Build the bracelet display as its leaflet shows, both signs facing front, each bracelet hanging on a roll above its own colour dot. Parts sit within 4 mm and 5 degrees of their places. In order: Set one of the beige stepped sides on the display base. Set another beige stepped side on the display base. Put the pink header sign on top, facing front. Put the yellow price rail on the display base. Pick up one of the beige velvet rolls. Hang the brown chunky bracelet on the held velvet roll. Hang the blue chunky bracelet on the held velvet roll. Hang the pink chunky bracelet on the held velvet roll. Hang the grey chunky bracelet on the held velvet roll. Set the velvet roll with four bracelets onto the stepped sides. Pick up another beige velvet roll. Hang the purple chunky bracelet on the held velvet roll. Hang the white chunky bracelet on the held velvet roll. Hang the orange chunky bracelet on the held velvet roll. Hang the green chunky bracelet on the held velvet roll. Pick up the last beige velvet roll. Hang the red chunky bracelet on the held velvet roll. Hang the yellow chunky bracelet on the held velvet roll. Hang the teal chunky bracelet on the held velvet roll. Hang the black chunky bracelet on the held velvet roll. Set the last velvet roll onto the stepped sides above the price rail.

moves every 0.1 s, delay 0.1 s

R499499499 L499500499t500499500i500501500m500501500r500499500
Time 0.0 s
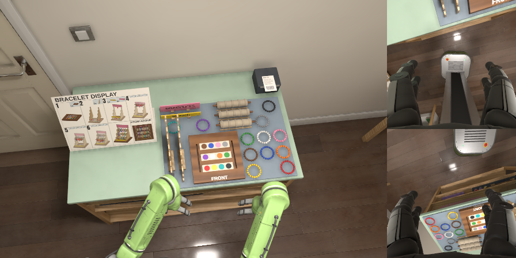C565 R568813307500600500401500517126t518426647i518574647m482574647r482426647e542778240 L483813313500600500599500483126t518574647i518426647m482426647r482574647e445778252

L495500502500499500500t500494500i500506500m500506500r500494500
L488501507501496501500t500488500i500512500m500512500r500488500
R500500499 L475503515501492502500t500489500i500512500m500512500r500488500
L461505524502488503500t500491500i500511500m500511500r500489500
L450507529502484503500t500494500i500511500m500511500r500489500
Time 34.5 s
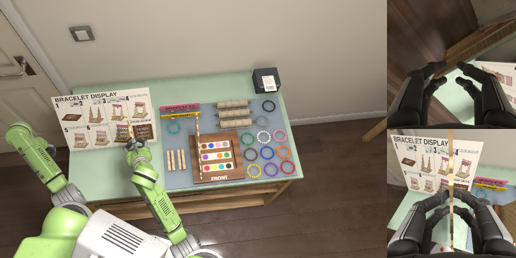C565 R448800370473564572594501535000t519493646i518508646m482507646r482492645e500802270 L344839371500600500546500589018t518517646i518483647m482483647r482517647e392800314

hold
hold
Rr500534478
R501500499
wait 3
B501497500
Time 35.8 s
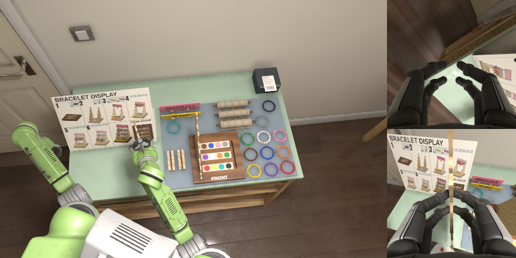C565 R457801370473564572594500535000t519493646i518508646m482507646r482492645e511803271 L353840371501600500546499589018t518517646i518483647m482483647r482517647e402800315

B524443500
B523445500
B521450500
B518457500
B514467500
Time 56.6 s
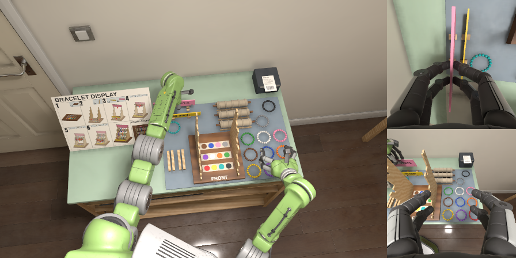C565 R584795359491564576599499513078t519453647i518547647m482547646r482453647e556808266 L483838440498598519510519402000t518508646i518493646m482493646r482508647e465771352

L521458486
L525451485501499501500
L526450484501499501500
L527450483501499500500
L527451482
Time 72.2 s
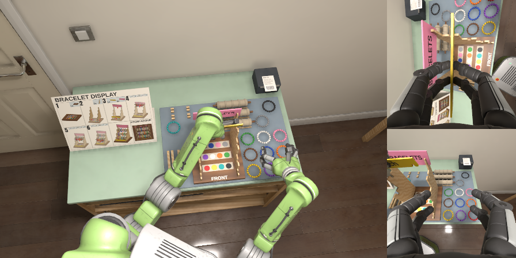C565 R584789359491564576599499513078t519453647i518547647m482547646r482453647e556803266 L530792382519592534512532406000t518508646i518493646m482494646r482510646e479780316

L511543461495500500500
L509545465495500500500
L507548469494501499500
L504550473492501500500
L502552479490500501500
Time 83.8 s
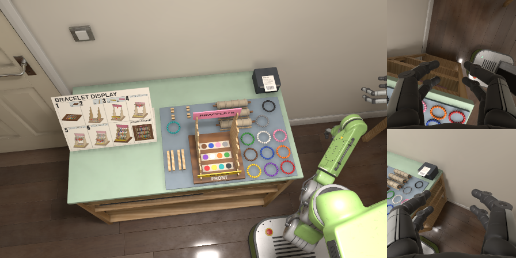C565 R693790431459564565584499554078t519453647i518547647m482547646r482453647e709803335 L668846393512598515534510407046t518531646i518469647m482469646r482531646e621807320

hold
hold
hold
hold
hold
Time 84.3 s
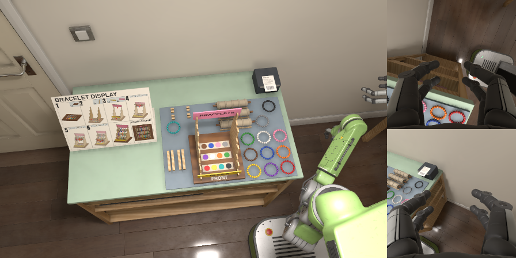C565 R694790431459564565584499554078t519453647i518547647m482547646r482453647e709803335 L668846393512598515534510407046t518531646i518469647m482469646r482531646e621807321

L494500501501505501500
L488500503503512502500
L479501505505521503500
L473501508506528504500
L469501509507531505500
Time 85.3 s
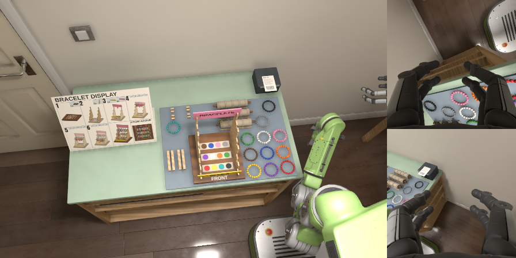C565 R693790431459564565584499554078t519453647i518547647m482547646r482453647e709803335 L647847400512597522458525413046t518531646i518469647m482469646r482531646e614813318

L469501509506532510500
L468501509506532511500
L468501509506532511500
L469501509505532511500
L469501509505532512500
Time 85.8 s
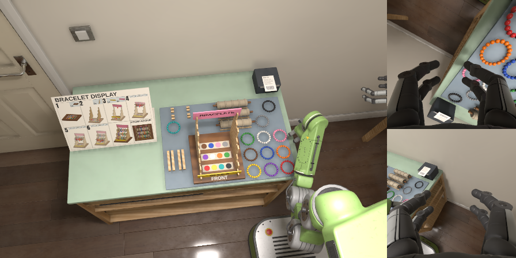C565 R693790431459564565584499554078t519453647i518547647m482547646r482453647e709803335 L628848406510596527410520461046t518531646i518469647m482469646r482531646e609818320

L469500509505532512500
L468500508504532512500
L468501508503532513500
L468501509503532513500
L468500509502532513500
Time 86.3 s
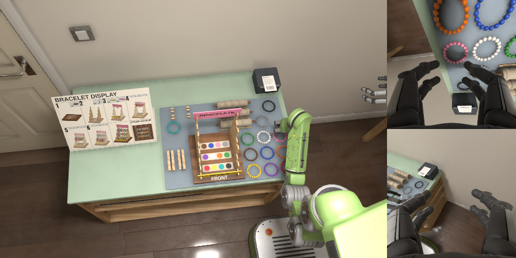C565 R693790431459564565584499554078t519453647i518547647m482547646r482453647e709803335 L613849411506596529401502514046t518531646i518469647m482469646r482531646e606820322

L468500509502532513500
L469501509501533513500
L469501509501533513500
L468501509500532513500
L468500510500532513500
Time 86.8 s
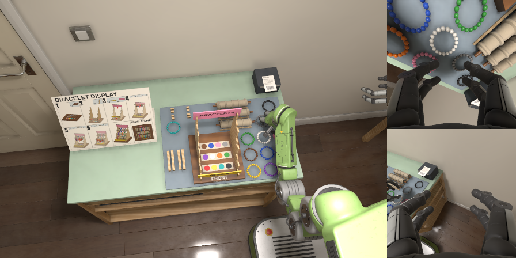C565 R693790431459564565584499554078t519453647i518547647m482547646r482453647e709803335 L596849416501596529428480567046t518531646i518469647m482469646r482531646e602821328

L468500509499532512500
L470500508499529511500
L475500507499525509500
L482500505499518507500
L489499503499512505500
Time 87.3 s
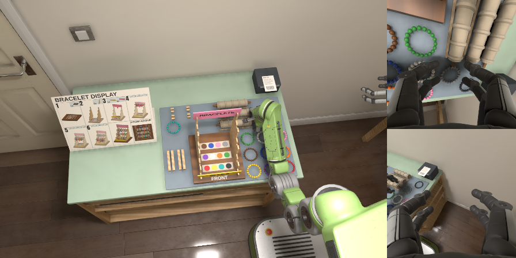C565 R693790431459564565584499554078t519453647i518547647m482547646r482453647e709803335 L580850422498596528478472594046t518531646i518469647m482469646r482531646e596820335

hold
L499499499
hold
L500499499
hold
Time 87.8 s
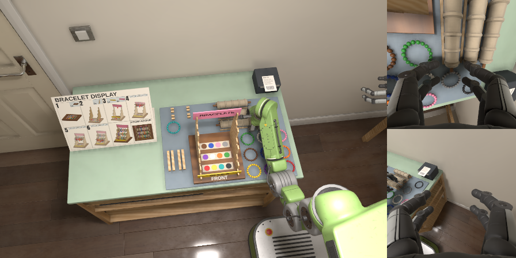C565 R693790431459564565584499554078t519453647i518547647m482547646r482453647e709803335 L577850422496596527490473596046t518531646i518469647m482469646r482531646e595819336

hold
L501499499
L501499500
hold
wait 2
L503507501
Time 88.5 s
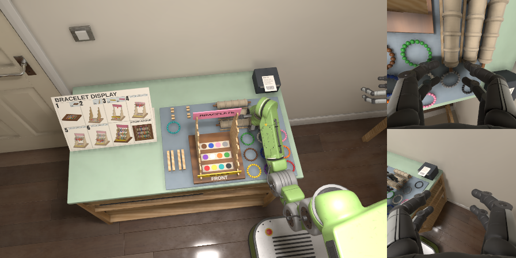C565 R693790431459564565584499554078t519453647i518547647m482547646r482453647e709803335 L577850423496596527490473596046t518531646i518469647m482469646r482531646e595819336

L505515504
L505521506
L503522506t500498500i500503500m500502500r500498500
L500519504t500492500i500508500m500508500r500492500
L499513503t500489500i500512500m500512500r500488500
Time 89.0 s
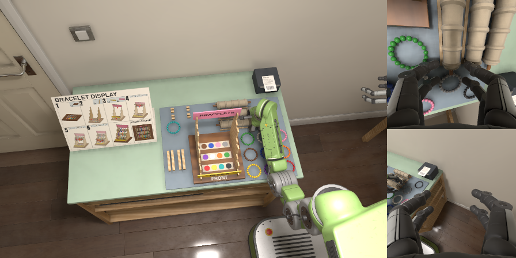C565 R693790431459564565584499554078t519453647i518547647m482547646r482453647e709803335 L579859426496596527489473596044t518530646i518470647m482470646r482530646e596821336

L500506501t500489500i500512500m500512500r500488500
Lt500496499i500508498m500505498r500495498
L501502499500501499500t500486494i500523490m500517492r500483492
Lt500476489i500536482m500528485r500472485
Lt500472487i500537481m500528484r500472484
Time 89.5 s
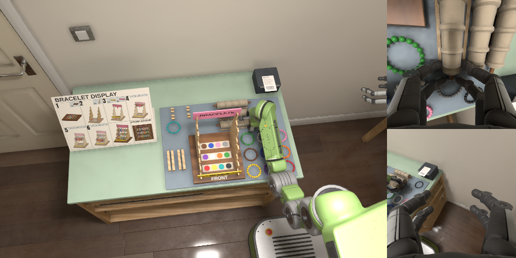C565 R693789430459564565584499554078t519453647i518547647m482547646r482453647e709803335 L578861426496596527490473596033t519525647i518476646m482484644r482516644e596822336

L501501499m500517491r500482490
L501500499r500482491
L501496499
R499500499 L501490499
R491502497 L501482499t499477491i500533485m500514493r500486493
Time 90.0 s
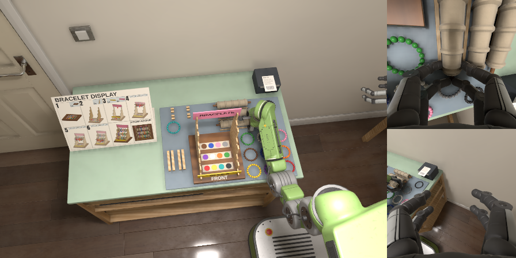C565 R693790431459564565584499554078t519453647i518547647m482547646r482453647e709803335 L578861426497596527490473596030t519523645i518477646m482492641r482509641e596821336

R481505495499499499500 L500477499t500483494i500526490m500507497r500493497
R465510491498497499500 L501477500500499500500t500481493i500528488m500509496r500491496
R450514488498496499500 L503479503500497499500t500478491i500532486m500513494r500488494
R442519487498496499500 L510478512499491496500t500476489i500535483m500516491r500484492
R440520486498496499500 L517476520498484493500t499474488i500537481m500518490r500483491
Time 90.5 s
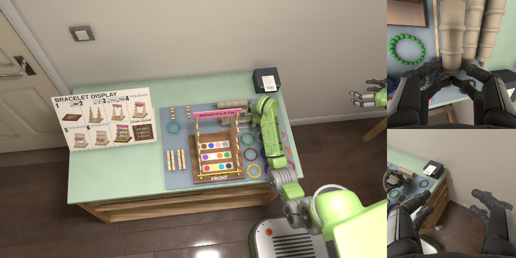C565 R679794428458566562582499557078t519453647i518547647m482547646r482453647e704805332 L579851427497596527488473595030t519523646i518477646m482492641r482509641e596818339

R440522484498495499500e484513492 L520473525497479491500
R441524482499495500500 L520471527497476489500
R443526481499495500500 L515469526497474488500
R444527479499495500500 L510469522497474488500
R446529477499495501500 L505470518496474488500
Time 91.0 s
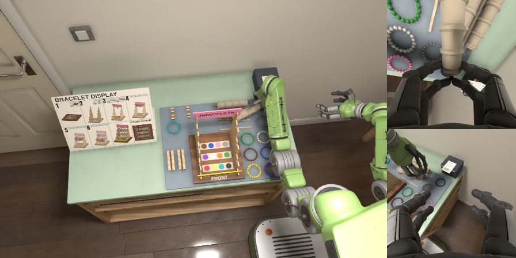C565 R647807420455569557578499563078t519453647i518547647m482547646r482453647e696812327 L589838440505597522449483584030t518523645i518477646m482492641r482508641e596803354

R447531476500496501500 L501470516496474487500
R449533475500496501500e496506494 L497470513496473487500e489475519
R450534474500495501500 L494470509496473487500
R452535473500495502500 L491470506496474487500
R453535472501495502500 L489470503495474487500
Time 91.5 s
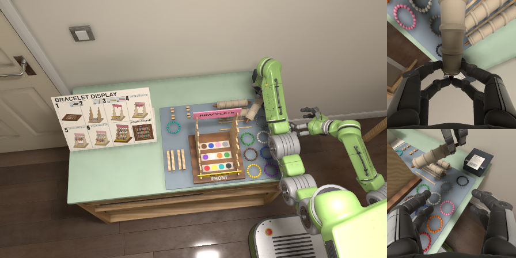C565 R618824407450569553573500569078t519453647i518547647m482547646r482453647e692817320 L589822448518596520414505550030t518523645i518477646m482492641r482508641e592787364

R453536472501495502500 L487471501494474487500
R452535473501494502500 L487472499494474487500
R451534475501494502500 L487473497494474487500
R452532476502494503500 L487474495494474488500
R456526480502494503500 L488475494494474488500
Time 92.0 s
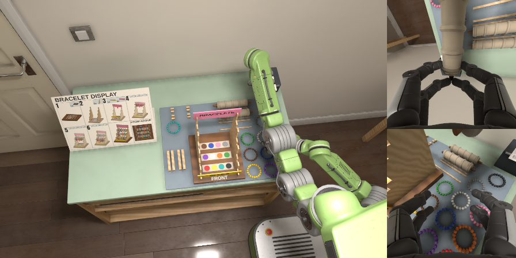C565 R592843393444567549566500575078t519453647i518547647m482547646r482453647e687821318 L582807450531593522405531503030t518523645i518477646m482492641r482508641e584773365

R463520484502494503500 L489475494494474488500
R474513490501496503500 L491476494493475488500
R485508494501498502500e495500502 L493479494494477489500e492488495
Re497498501 L495484496495483492500t500475489m500519489r500484492e494497497
R500500499 L498490497497489495500e495501500
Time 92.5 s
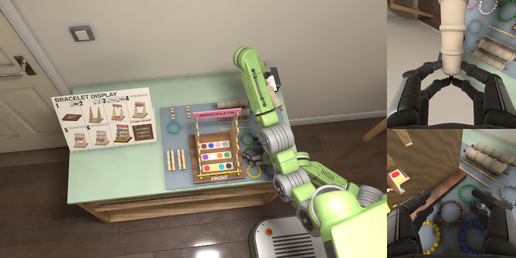C565 R573853385438563546559500580078t519453647i518547647m482547646r482453647e680822319 L576794447539587529425548454030t518523645i518477646m482492641r482508641e579765361

R501499500e499499501 L500495498498495497500e497501501
L501498498
hold
L501499498500500500500
hold
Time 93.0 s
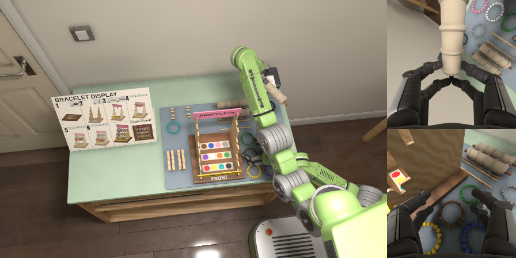C565 R573853386437563546559500580078t519453647i518547647m482547646r482453647e680822319 L575793447540587530430550448030t519523645i518477646m482492641r482508641e578765361

hold
R502499500 L502499498
L503499498
hold
hold
hold
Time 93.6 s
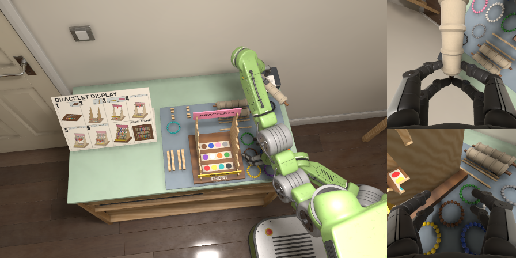C565 R574853386437563546559500580078t519453647i518547647m482547646r482453647e680822319 L576793447540587530430550448030t519523645i518477646m482492641r482508641e578765361

R501505499500499500500
R501511499
R501515499
R500515499t500503500i500498500m500497500r500503500
R501513499t500505500i500496500m500495500r500505500
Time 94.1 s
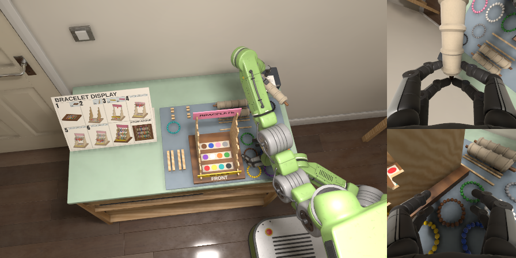C565 R573858386437563545559500581078t519453647i518547647m482547646r482453647e680823319 L576793447540587530430550448030t519523645i518477646m482492641r482508641e578765361

R501508499m500495500r500505500
R501504499t500504500i500496500m500495500r500505500 Lm500520488r500485493
Rt500504500i500495500m500495500r500505500
Rt500504500i500495500
Rt500501500i500499500m500498500r500502500
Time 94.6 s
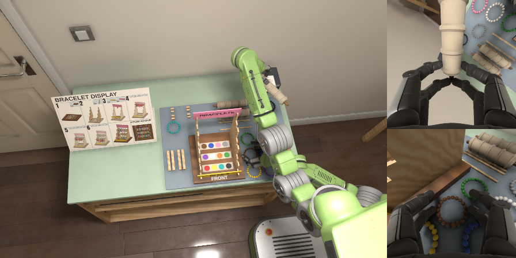C565 R573861386437563546559500581066t519460647i518541647m482542646r482459647e680824319 L576793447540587530430550448030t519523645i518477646m482492641r482508641e578765361

Rt500506499i500491499m500490499r500510499
Rt500512498i500482497m500479497r500520497
R501499499t500516497i500477495m500474495r500526495
R501492499t500496500i500505500m500497500r500502500
R502483499i500513502
R503476499502499501500t500489502
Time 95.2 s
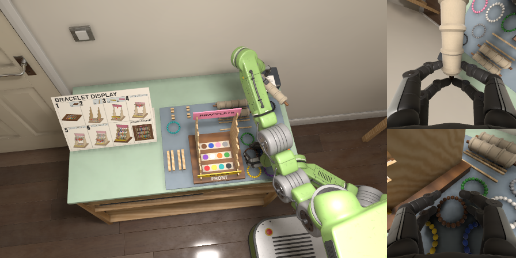C565 R573860386437563545559500581042t519469645i518527645m482540646r482460646e680823319 L576793447540587530430550448030t519523645i518477646m482492641r482508641e578765361

R507474500505497501500m500496500r500504500
R516470501512492500500m500495500
R524464502520487501500r500505500
R529461502524485501500m500494500r500506500
R530460503526484501500
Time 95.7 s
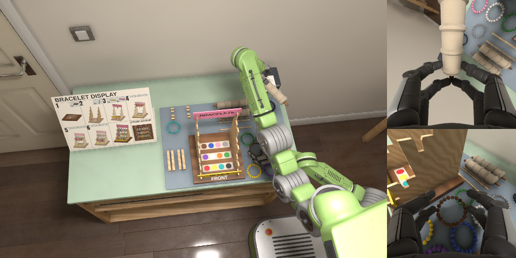C565 R581844386430552548547483587060t519462647i518538646m482540647r482459647e691825314 L576793447540587530430550448030t519523645i518477646m482492641r482508641e578765361

R529461504526484501500m500493500r500507500
R528464505525485502500
R526466506524486502500r500508500
R524468506524486501500m500492500
R523467507525486501500r500509499
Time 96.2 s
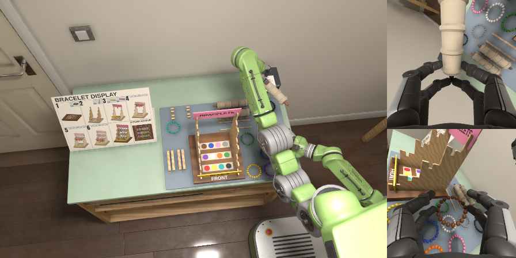C565 R594825389417531546526448581060t519462647i518538646m482540647r482459647e700826309 L576793447540587530430550448030t519523645i518477646m482492641r482508641e578765361

R523467508526486501500m500491499
R522465510528484501500r500509499
R520465512529483501500m500490499r500509499
R516466515531482501500r500510499
R511470517532482501500m500490499 Lm500520487
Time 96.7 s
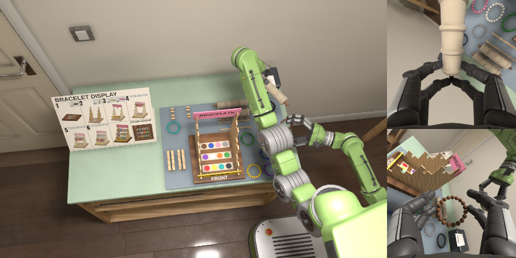C565 R606805394405509529506412547060t519462647i518538646m482540647r482460647e699829315 L576793447540587530430550448030t519523645i518477646m482492641r482508641e578765361

R506475517530483501500r500511498
R503480515527486500500m500489498
R501486511520490500500r500511498
R500492506512493500500m500488498r500511498
R501496502505497500500r500512498
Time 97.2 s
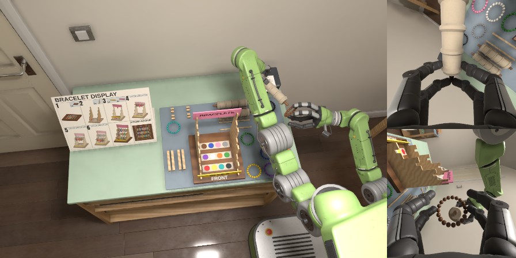C565 R608795402400501506500400503060t519462647i518538646m482540647r482460646e694826332 L576793447540587530430550448030t519523645i518477646m482492641r482508641e578765361

Rm500488498
R501499499500500500500m500487498r500513499
hold
R500500500
R495499506499500500500m500486498r500514498
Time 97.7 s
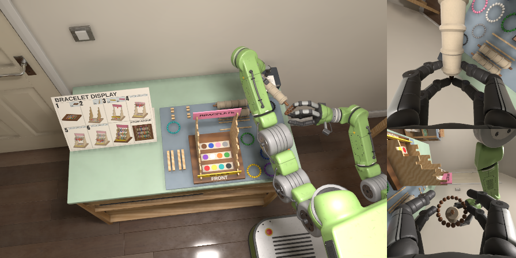C565 R608794402400501504499400500060t519462647i518538646m482540646r482460646e694826333 L576793447540587530430550448030t519523645i518477646m482492641r482508641e578765361

R490499513498500500500
R484499522r500515498
R479499528499500500500
R477499531m500485498 Lm500521486r500486494
R477500532r500516498
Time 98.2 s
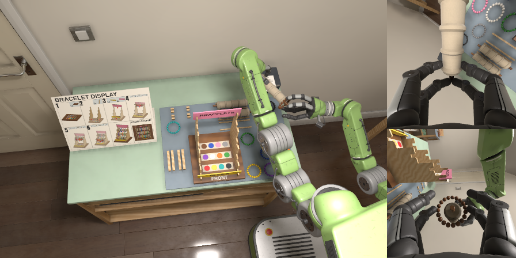C565 R601794411400501503500400502060t519462647i518538646m482540646r482460646e689822342 L576793447540587530430550448030t519523645i518477646m482492641r482508641e578765361

R477500531
R477499530m500484498
R479499528r500517498
R482499525
R487501519
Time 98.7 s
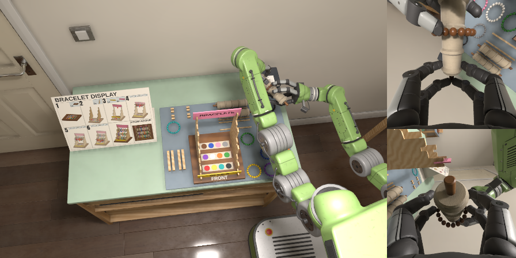C565 R588795428400500503500400503060t519462647i518538646m482540646r482460646e681812357 L576793447540587530430550448030t519523645i518477646m482492641r482508641e578765361

R491503513t500497500i500504500m500487499r500514499
R496504507t500491500i500509500m500493500r500508500
R499504502t500486500i500514500m500501501r500500501
Ri500512500m500503501r500497501
R501501499500500500500m500505501r500495501
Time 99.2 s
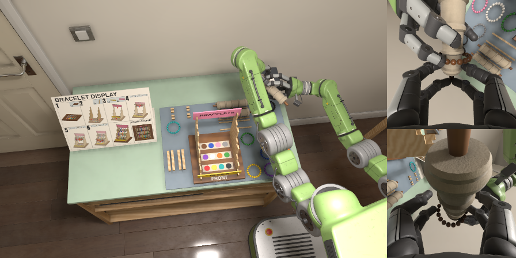C565 R583796435400500503500400503076t519453647i518545647m482541647r482460647e678807363 L576793447540587530430550448030t519523645i518477646m482492641r482509641e578765361

Rm500505500r500492500
Rm500506500r500490499
Rm500507499r500492499
Rm500506499
hold
